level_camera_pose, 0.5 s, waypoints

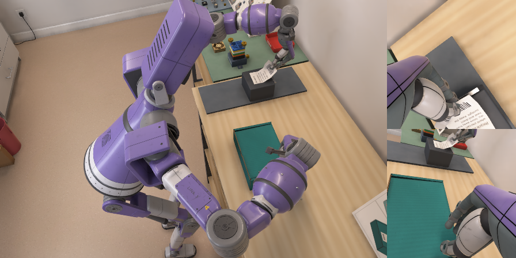R 203 911 600, -20 98 7, 35 0 94, 20, tips 15 29 124, 21 65 126, 4 64 125, -12 66 122. L 251 908 1057, -63 77 -14, -75 -64 -17, 0, tips 15 -41 125, 21 -50 125, 4 -53 125, -12 -48 122. Base. Camera 1898, -8 77 63, 100 10 0
R551728400480598507535500594020t500500500i500500500m500500500r500500500 L563727514437577486425436483000t500500500i500500500m500500500r500500500 B500500500

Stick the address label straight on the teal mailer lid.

L556711513448585489417447482000t502483494i499507497m500503499
